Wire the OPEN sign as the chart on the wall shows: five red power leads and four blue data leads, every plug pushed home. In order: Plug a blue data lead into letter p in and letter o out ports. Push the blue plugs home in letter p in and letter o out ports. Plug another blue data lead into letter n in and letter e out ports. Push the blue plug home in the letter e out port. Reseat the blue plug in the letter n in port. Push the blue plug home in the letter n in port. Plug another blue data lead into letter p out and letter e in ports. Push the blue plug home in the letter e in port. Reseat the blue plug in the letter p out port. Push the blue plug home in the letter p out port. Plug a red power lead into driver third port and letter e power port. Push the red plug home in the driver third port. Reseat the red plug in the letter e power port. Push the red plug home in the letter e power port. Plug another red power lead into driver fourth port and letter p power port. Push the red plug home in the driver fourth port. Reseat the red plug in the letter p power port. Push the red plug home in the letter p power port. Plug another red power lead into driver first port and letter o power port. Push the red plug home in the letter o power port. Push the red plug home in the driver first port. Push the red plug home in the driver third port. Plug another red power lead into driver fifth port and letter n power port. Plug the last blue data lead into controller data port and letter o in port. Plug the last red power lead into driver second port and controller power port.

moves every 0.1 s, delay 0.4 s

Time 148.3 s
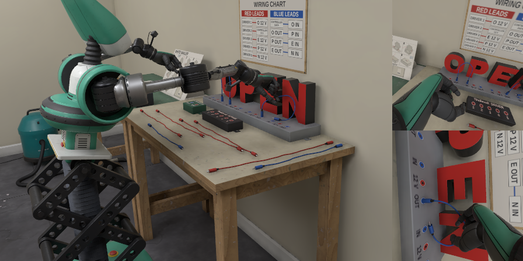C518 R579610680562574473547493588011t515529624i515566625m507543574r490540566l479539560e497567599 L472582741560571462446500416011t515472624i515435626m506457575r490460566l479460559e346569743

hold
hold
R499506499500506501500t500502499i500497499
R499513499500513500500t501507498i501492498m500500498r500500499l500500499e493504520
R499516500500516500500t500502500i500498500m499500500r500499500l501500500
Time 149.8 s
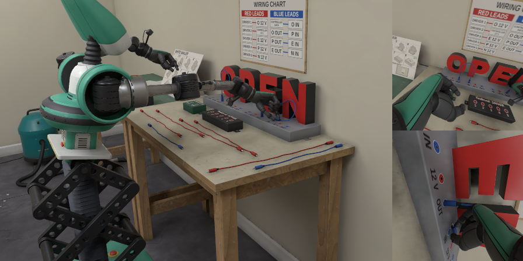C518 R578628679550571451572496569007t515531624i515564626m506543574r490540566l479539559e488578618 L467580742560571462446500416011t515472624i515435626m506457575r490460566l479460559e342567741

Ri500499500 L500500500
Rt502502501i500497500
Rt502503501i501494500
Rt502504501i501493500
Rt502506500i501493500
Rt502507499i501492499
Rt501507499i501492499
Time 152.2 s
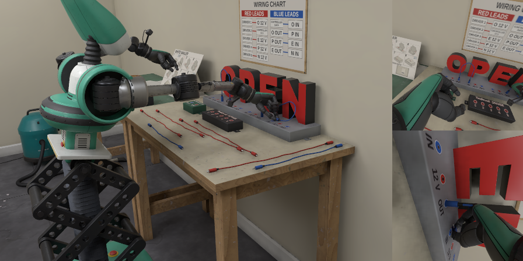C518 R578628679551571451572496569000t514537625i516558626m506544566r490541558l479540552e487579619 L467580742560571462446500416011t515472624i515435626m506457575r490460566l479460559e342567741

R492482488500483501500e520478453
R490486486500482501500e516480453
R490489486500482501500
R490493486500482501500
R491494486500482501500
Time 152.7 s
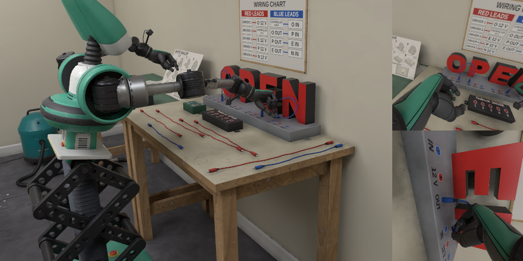C518 R577624677557570457563496577000t514536625i516557626m507545563r490543556l478542551e494573607 L467580742560571462446500416011t515472624i515435626m506457575r490460566l479460559e342567741

R490496485500482501500
R490497485500481501500
R490499485500481501500
R491500485500482501500e497493471
R491500485500482501500e496491475
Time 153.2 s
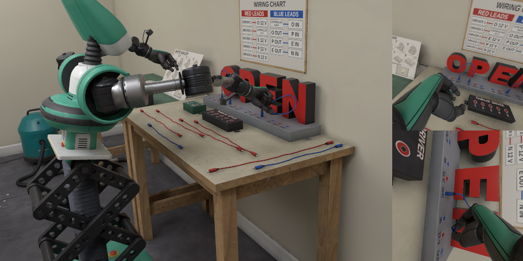C518 R572619671567571478534496594000t514536625i516557626m507545563r490543556l478542551e500566583 L467580742560571462446500416011t515472624i515435626m506457575r490460566l479460559e342567741

R490501486500481501500e495491477
R490502486500481501500
R491502487500482501500
R492502487501483501500
R492503487501482501500
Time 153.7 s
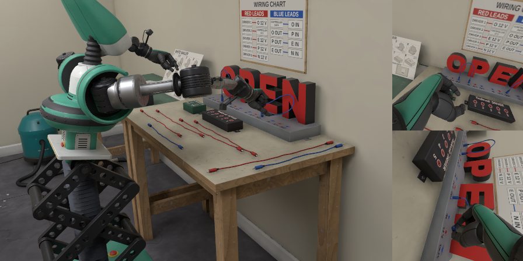C518 R566618664570571502501496600000t514536625i516557626m507545563r490543556l478542551e498563566 L467580742560571462446500416011t515472624i515435626m506457575r490460566l479460559e342567741

R492504486501481500500
R492504485501481500500
R492505485500481501500
R492505486500481501500
R492506487501481500500
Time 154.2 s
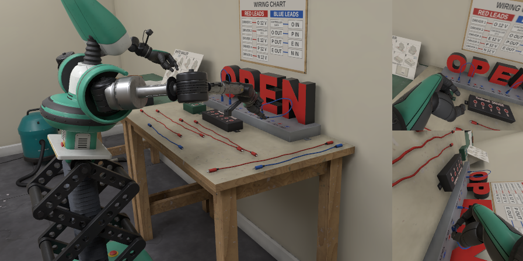C518 R561620658565571525469496595000t514536625i516557626m507545563r490543556l478542551e496567555 L467580742560571462446500416011t515472624i515435626m506457575r490460566l479460559e342567741

R492507486501482500500
R492509486500482501500
R492509486500482501500
R492511487500481501500
R493512487500481501500
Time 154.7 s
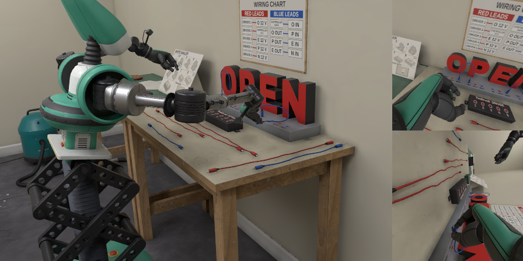C518 R556622651553571546438496578000t514536625i516557626m507545563r490543556l478542551e494578549 L467580742560571462446500416011t515472624i515435626m506457575r490460566l479460559e342567741

R493514488500482500500
R493517489500483500500
R495516491500485501500
R497515494500489501500
R498511497500494500500e501510510
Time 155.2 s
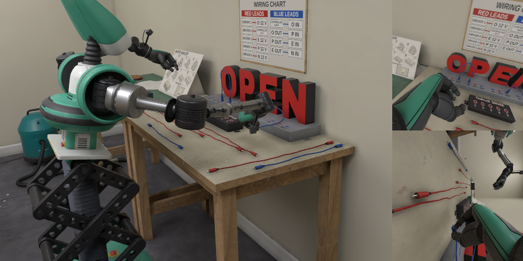C518 R551628644534571562415495552000t514536625i516557626m507545563r490543556l478542551e494583552 L467580742560571462446500416011t515472624i515435626m506457575r490460566l479460559e342567741

R499507499499497500500t502512496i502487496e500509506
Rt502509497i502491497e500505504
Rm500500501r500500501
Rm500500502l501500501
R499500500r500499502l501499501
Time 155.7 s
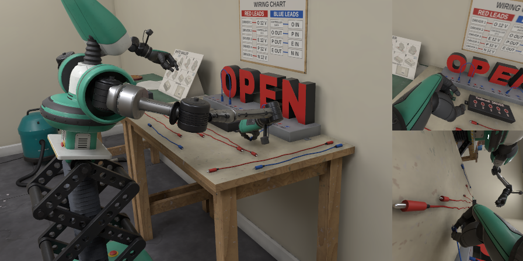C518 R548636641519570569405495531000t514536625i516557626m507545563r490543556l478542551e496588559 L467580742560571462446500416011t515472624i515435626m506457575r490460566l479460559e342567741

hold
hold
R500503500
R500507500
R500507500
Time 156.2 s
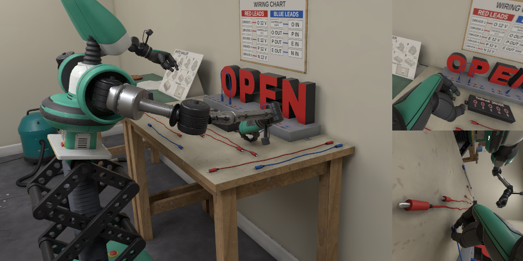C518 R548637640518571568405495530001t514536625i517557626m507545565r490542558l479541552e495589560 L467580742560571462446500416011t515472624i515435626m506457575r490460566l479460559e342567741

R500505500
Ri501490497
Rt502512497i501488497r500501499
R500503500500499500500t503513496i502487496m500500499l500501499
Rt503515496i502486495
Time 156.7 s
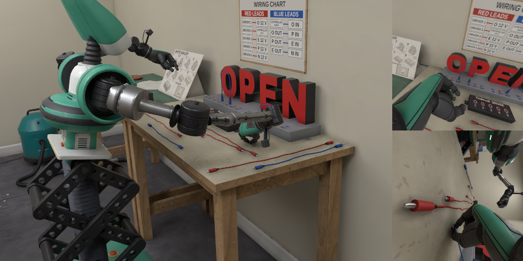C518 R548639641518571568405495530001t514536625i516558626m507545565r490542558l479541552e495590560 L467580742560571462446500416011t515472624i515435626m506457575r490460566l479460559e342567741

Rt504516495i503484494r500500499
Rt503514496i502487495m500500499
Rt501505499i501495499
Rt500499500i500501500m500500501r500500501
Rt500499500i500501500m500500501
Rt501498500i500502500
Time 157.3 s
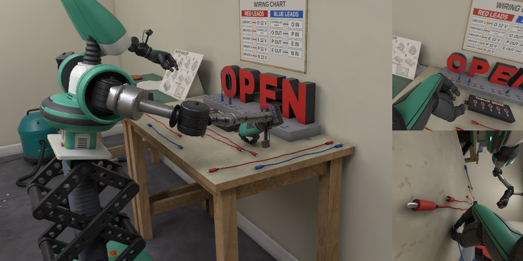C518 R548639640518570569405495529000t514536625i516557626m507545564r490543557l478542551e495591561 L467580742560571462446500416011t515472624i515435626m506457575r490460566l479460559e342567741

Rt501498500i500503500
Rt501495500i500506500m500500501l500499501
Rt502491499i499510499m500501503r500499504
Rt502491499i499510499m500499506l500498505
Rt503492499i499508499m500499504r500500504l500499503
Rt504494500i500501500r499500503
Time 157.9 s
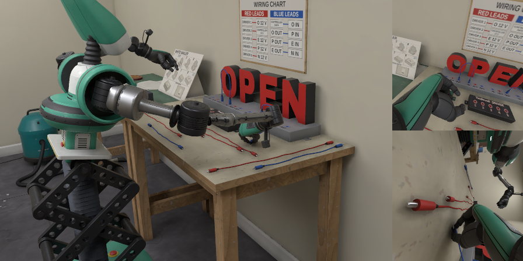C518 R548639640518570569405495529004t513533625i516559626m507545564r490543557l478542551e495591561 L467580742560571462446500416011t515472624i515435626m506457575r490460566l479460559e342567741

R500501499i500497501m499500502l500500502
Rt504497501r500500502
R499496495t505498501i500497500m500500502r500500502
R498490491m500500502l501500502
R497481485t503501501m500500502r500499501
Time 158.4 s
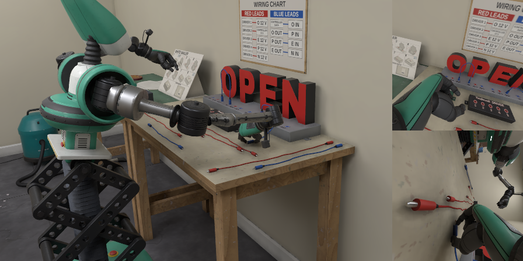C518 R548639641518571569405495529016t513526623i515569625m507544570r490542562l478540555e495591561 L467580742560571462446500416011t515472624i515435626m506457575r490460566l479460559e342567741

R496474482t499504501m500500502r500499501
R497480487t498505500m500500502l500500501
Rr500499501
R500499500t498502500
hold
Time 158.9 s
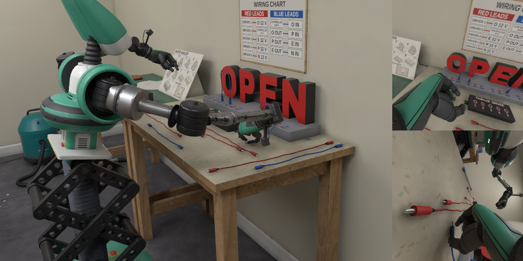C518 R547635637518571568405495530017t518523624i515566625m506544572r490542565l479540558e495589556 L467580742560571462446500416011t515472624i515435626m506457575r490460566l479460559e342567741

hold
hold
R499490501500504500500
R498480501500509500500e495489482
R497477501500514499500
